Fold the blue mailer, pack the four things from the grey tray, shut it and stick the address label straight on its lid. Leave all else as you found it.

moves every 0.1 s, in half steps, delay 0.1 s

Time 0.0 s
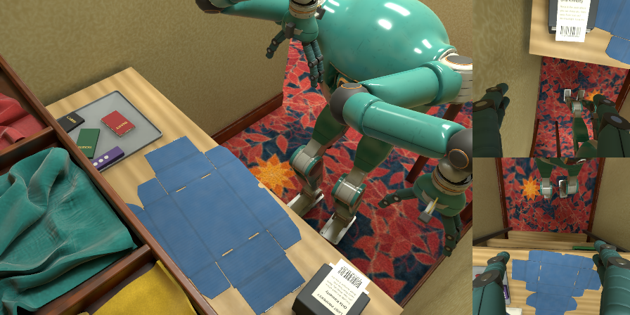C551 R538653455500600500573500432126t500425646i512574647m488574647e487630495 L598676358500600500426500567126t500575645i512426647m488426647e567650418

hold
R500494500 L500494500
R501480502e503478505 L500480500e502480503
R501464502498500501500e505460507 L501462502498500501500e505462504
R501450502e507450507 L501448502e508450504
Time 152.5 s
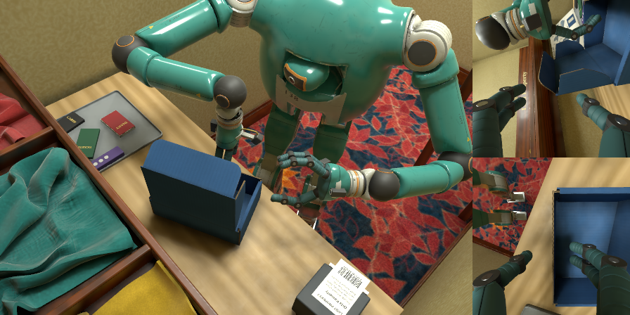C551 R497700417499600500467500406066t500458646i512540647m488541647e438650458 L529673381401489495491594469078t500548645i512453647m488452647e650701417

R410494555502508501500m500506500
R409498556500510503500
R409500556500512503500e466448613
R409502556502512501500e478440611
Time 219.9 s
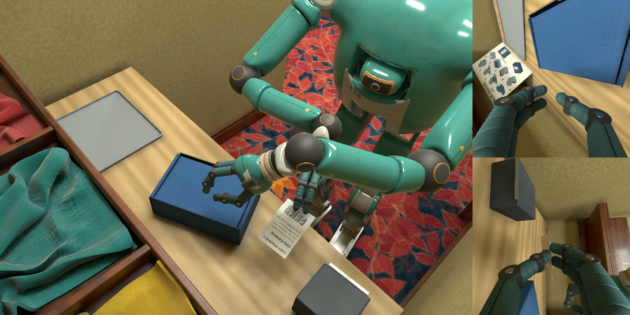C551 R538690377465515408492401487000t500492645i512505646m488506647e508687485 L493680377428569507560567456013t500516645i512486646m488486647e605665383

R418494551503490498500e439452587
R418496551505490497500e445446590
R418494551505488497500e451438592
R418498553507486496500e459432594
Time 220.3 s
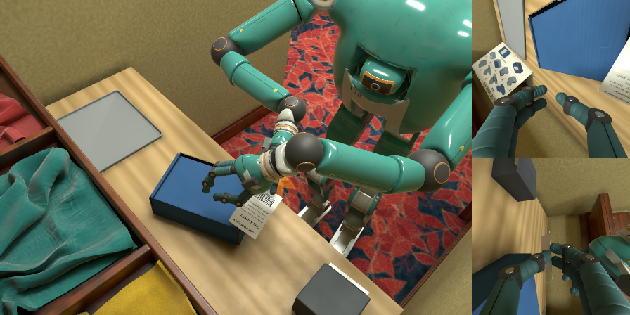C551 R520688388471518406491402484000t500492645i512505646m488506647e495676504 L493680378428569507560567456013t500516645i512486646m488486647e605665383

R418498553506486494500e468426593
R417496552508484495500
R417502552510482494500
R416504554508480495500
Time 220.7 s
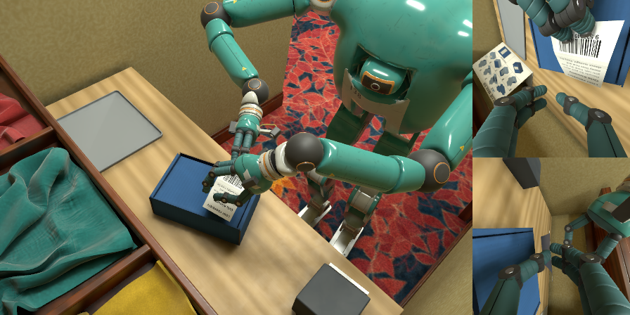C551 R503688400483524405490403477000t500492645i512505646m488506647e488660524 L493680378428569507560567456013t500516645i512486646m488486647e605665383

R419506555508478495500
R438506543508484495500
R472502520
R495500503502498499500
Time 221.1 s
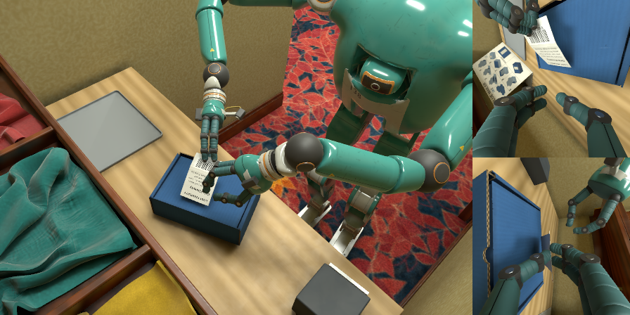C551 R486689411497531405490405469000t500492645i512505646m488506647e487648537 L493680378428569507560567456013t500516645i512486646m488486647e605665383

hold
R500500500
R500508500 L484514517
R498518497i500493497m500494498 L456538544
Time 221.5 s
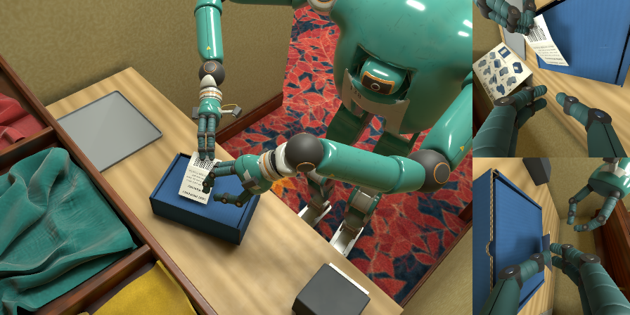C551 R486689411498532405489406469000t500492645i512505646m488506647e487647537 L493680377428569507560567456013t500516645i512486646m488486647e605665383

R495526496 L437556562
R496528498 L432562568
R496526498 L448548553
R495526496500498500500 L475522525
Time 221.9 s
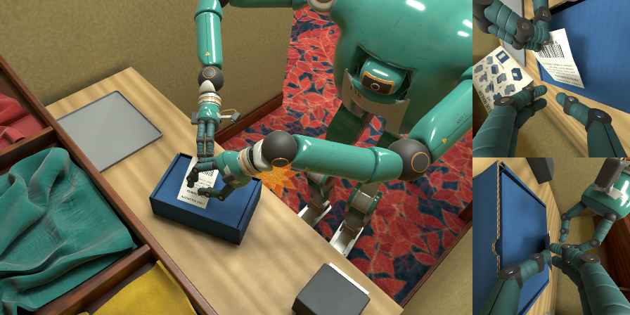C551 R485694411498532405489406469000t500492645i512505646m488506647e488651536 L481691389428569508560567456013t500516645i512486646m488486647e596666393

R496520498 L495504503
R501510497
hold
hold
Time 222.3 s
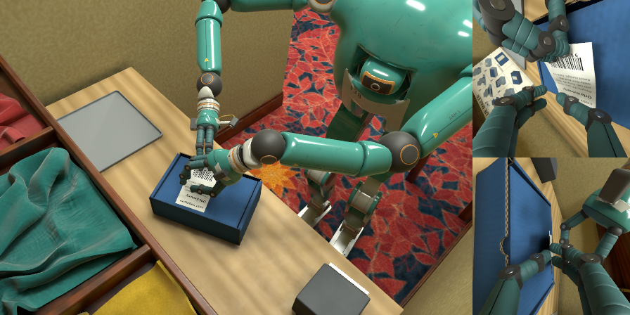C551 R484698410499532405490406468000t500492645i512505646m488506647e488655536 L478693392428569507560567456013t500516645i512486646m488486647e593665397

hold
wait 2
L502500499
hold
hold
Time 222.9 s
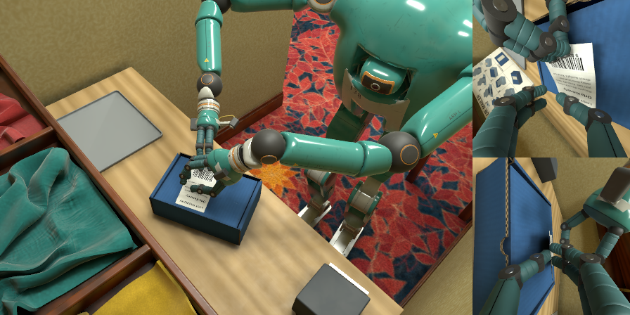C551 R484698410499532405490406468000t500492645i512505646m488506647e488655536 L478693392428569507560567456013t500516645i512486646m488486647e594666396

hold
R493500500 L498510501
R488500500 L498520501
R491500501 L498526501
L497524499
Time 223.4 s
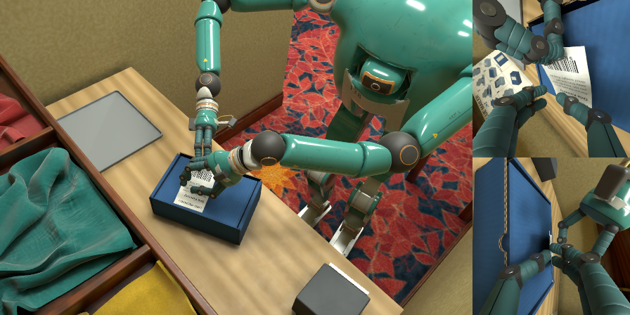C551 R483698410499532405490406468000t500492645i512505646m488506647e488655536 L478695392428569507560567456013t500516645i512486646m488486647e594666397

L500522500
L500522500
L500524500
L500524500
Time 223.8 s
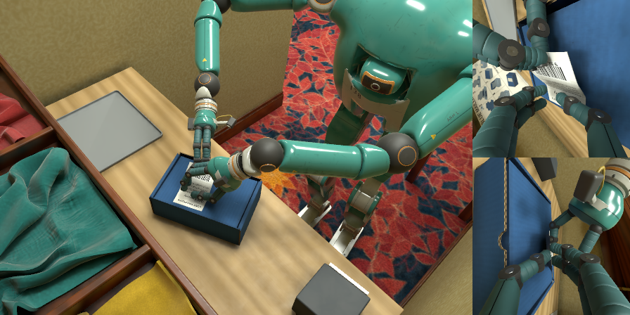C551 R483698410499532405490406468000t500492645i512505646m488506647e488655536 L478700392428569507560567456012t500515645i512486646m488486647e594668398

L500520500
Lt500506503
R499500498 Lt500509504
L499512503t500510504
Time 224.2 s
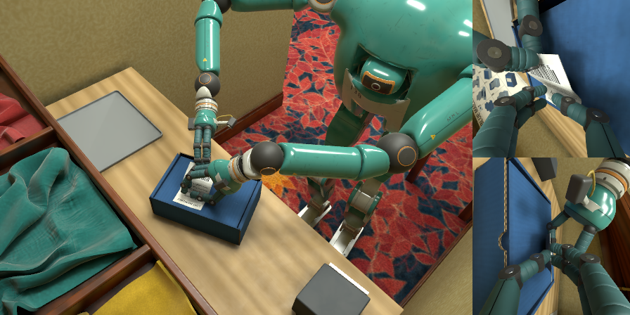C551 R483698410499532405490406468000t500492645i512506646m488505647e488655536 L478702392427568507559568456006t500509643i512486646m488486647e594669399

Lt500512505
Lt500513505
Lt500514505
Lt500515505
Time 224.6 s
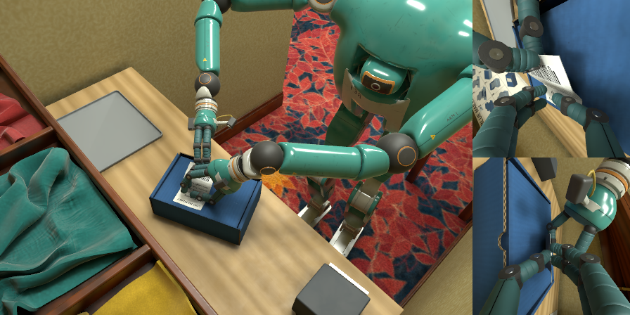C551 R483698410499532405490406468000t500492645i512506646m488505647e488655535 L478702392427568507559568456007t500510643i512486646m488486647e594669399

R496500498 Lt500516505
Lt500516505
Lt500517505
R497502499 Lt500517505
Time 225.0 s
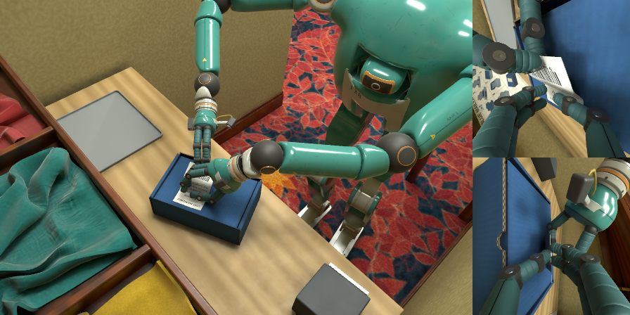C551 R483698410499532405490406469000t500492645i512506646m488505647e488655535 L478701392427568507559568456009t500512644i512486646m488486647e594669399

Lt500518505
R497500499t500504498i500496498m500498499 Lt500519505
R498496497t500500499i500499500m500499500
R498494497t500498500i500502500m500502500 L502520499501500497500t500519505
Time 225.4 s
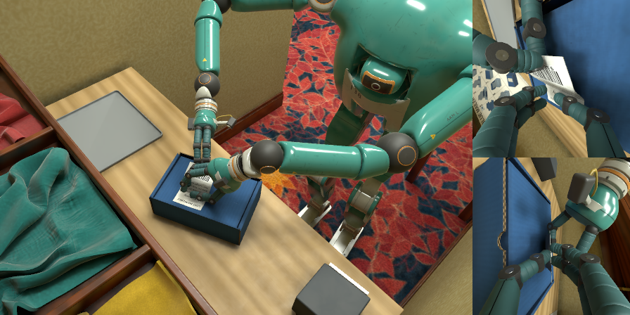C551 R483698410499532405490406469000t500492645i512506646m488505647e488655535 L478701392427568507559568456010t500513645i512486646m488486647e594669399

R498492501t500497500i500503500m500503500 Lt500520505
R500494504t500496500i500504500m500505500
R500496504t500493500i500509500m500510500 Lt500520505
R501500506t500493499 Lt500521505
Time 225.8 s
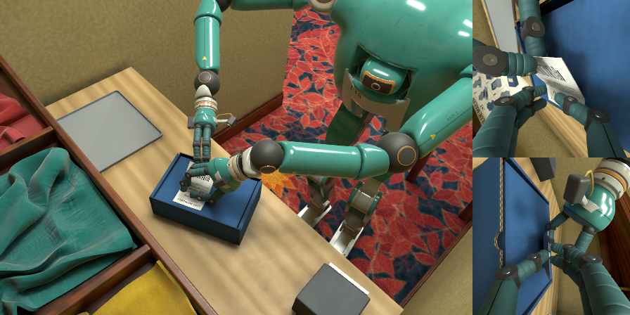C551 R483696410499532405490406468004t500487646i512508647m488508647e488653535 L477701392427568507559568456011t500514645i512486646m488486647e594669399

R503500508t500495499m500506500
R503500508t500498499 Lt500521505
R504500510500500500500
R504500510t500503498
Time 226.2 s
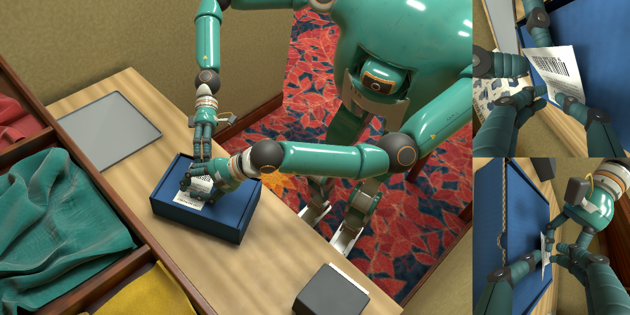C551 R483696411499532405490406469022t500477646i512516647m488516647e488653537 L477701392427568507559568456011t500514645i512486646m488486647e594669398

R505498511t500505498 Lt500521504
R505498511t500506498
R503500512t500508498
R503500512t500508497
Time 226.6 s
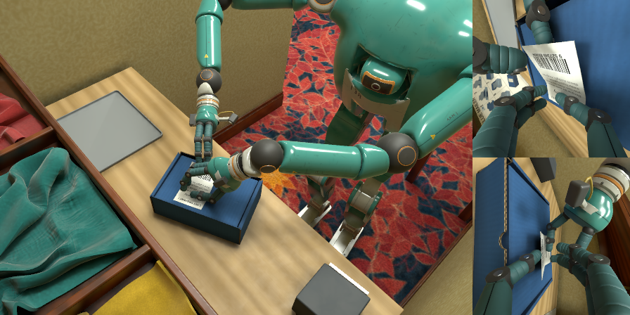C551 R484696413498532405490406469022t500477646i512516647m488516647e488654538 L478701393427568507559568456012t500515645i512486646m488486647e594669399

R503500512t500508497
R505498511t500508497
R506498513t500508497
R504500514 Lt500519505
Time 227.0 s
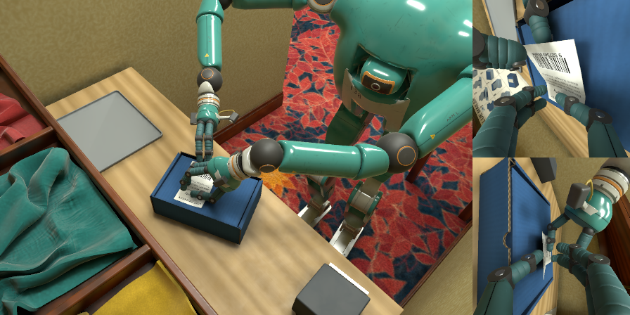C551 R484696414498531405490405469019t500480646i512516647m488516647e489654539 L477701393427568508559568456012t500515644i512486646m488486647e594669399

R503500512
R500500507t500500501
Rt500497502 Lt500518505
hold
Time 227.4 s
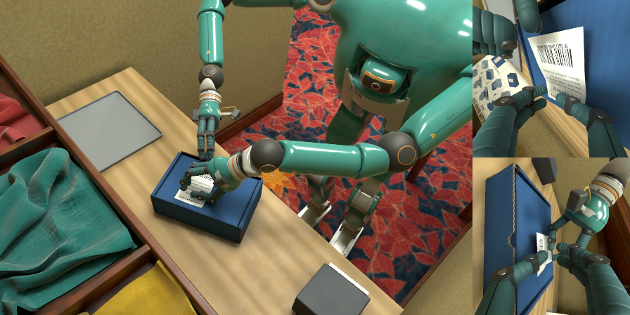C551 R485696416499532405490406469013t500486644i512516647m488516647e489653542 L477701393427568507559568456013t500516644i512486646m488486647e594669399

hold
Lt500517505
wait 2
R496504498
hold
Lt500517505
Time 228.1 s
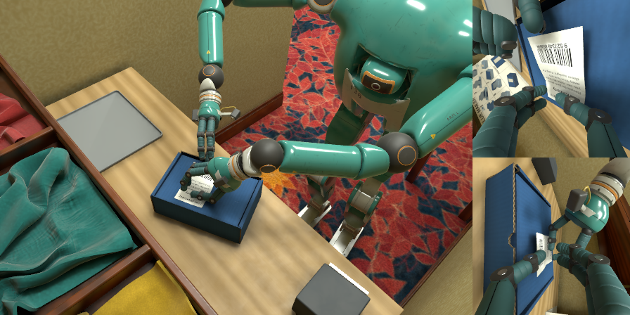C551 R485696416499532405490406469016t500483645i512516647m488516647e489653542 L478701393427568507559568456012t500515645i512486646m488486647e594669399

hold
hold
R512504519492500503500 Lt500517505
R524504542486500504500
R523508549484502505500
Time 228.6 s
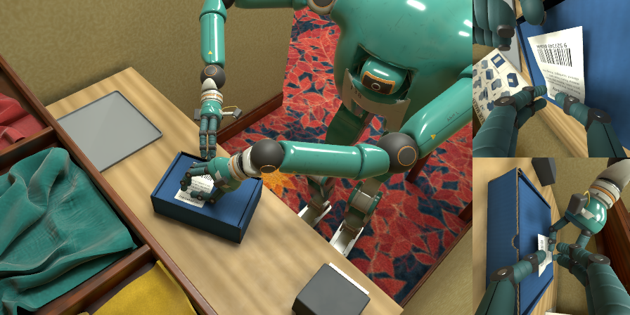C551 R487697419499528404491405472016t500483645i512516647m488516647e491656544 L478701393427568507559568456011t500514645i512486646m488486647e594669398

R520512540487502506500
R510532520492500503500
R499548498
R494552487
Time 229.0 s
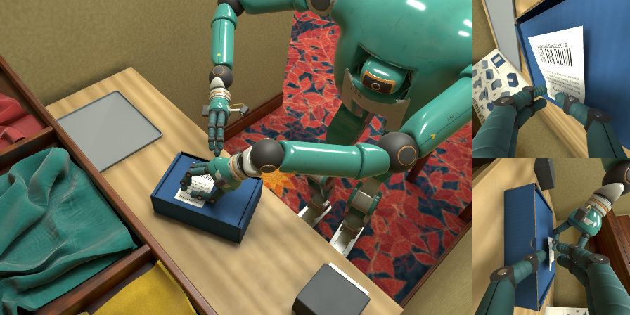C551 R491701426498521402494402479016t500483645i512516647m488516647e499669555 L478701393427568507559568456012t500514645i512486646m488486647e594669398

R495544484500500500500
R493524485 Lt500517504
R492508486
R492502486
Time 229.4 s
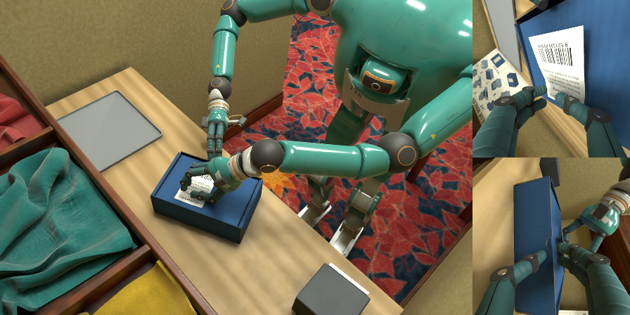C551 R490708423498521402494402479015t500484645i512516647m488516647e501677552 L478701393427568507559568456011t500514645i512486646m488486647e594669398

R492502486
Rt500498501
Lt500516504
hold
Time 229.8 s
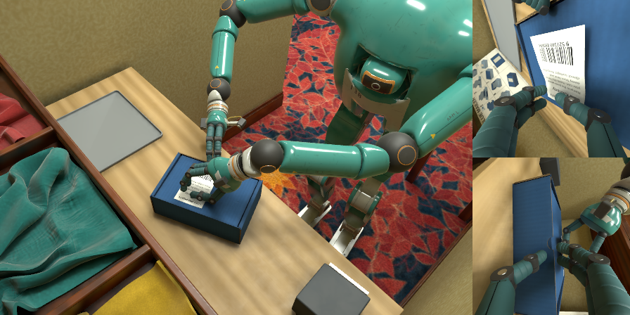C551 R490708422498521402494402479014t500485645i512516647m488516647e501676550 L478701392427568507559568455012t500514645i512486646m488486647e594669399

R495500496t500497502 L502520499
R496500498 L502506499
R496502498t500497502 L501494497
Rt500496502 L501490494
